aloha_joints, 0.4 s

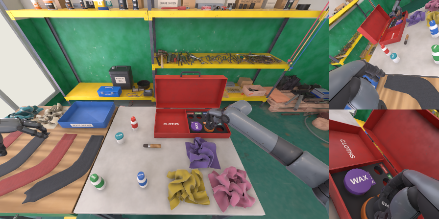R joints 27 56 -34 96 56 -52 9, 634 -280 897, 0 0 -100, 91 41 0, 22, tips 17 27 123, 25 67 124, 6 65 124, -14 43 56. L joints -18 62 42 106 98 -93 -47, 393 530 1056, 0 1 -100, -69 72 1, 96, tips 17 13 122, 29 -106 123, 6 -107 125, -18 -107 121. Torso joints 701. Base. Head 0 42. Camera 134 0 1462, 74 0 -67, 0 -100 0
[-0.309, 1.087, 0.733, 1.851, 1.704, -1.629, -0.813, 1.00, 0.017, 0.013, 0.122, 0.029, -0.106, 0.123, 0.006, -0.107, 0.125, -0.018, -0.107, 0.121, 0.475, 0.979, -0.600, 1.680, 0.970, -0.914, 0.158, 0.23, 0.017, 0.027, 0.123, 0.025, 0.067, 0.124, 0.006, 0.065, 0.124, -0.014, 0.043, 0.056, 0.701, 0.000, 0.000, 0.000, 0.001, 0.734]

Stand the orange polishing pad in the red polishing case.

[-0.309, 1.087, 0.734, 1.851, 1.704, -1.629, -0.813, 1.00, 0.017, 0.013, 0.122, 0.029, -0.106, 0.123, 0.006, -0.107, 0.125, -0.018, -0.107, 0.121, 0.467, 0.963, -0.611, 1.659, 0.958, -0.893, 0.150, 0.08, 0.019, 0.043, 0.119, 0.024, 0.057, 0.122, 0.006, 0.059, 0.122, -0.013, 0.043, 0.056, 0.701, 0.000, 0.000, 0.000, -0.001, 0.734]
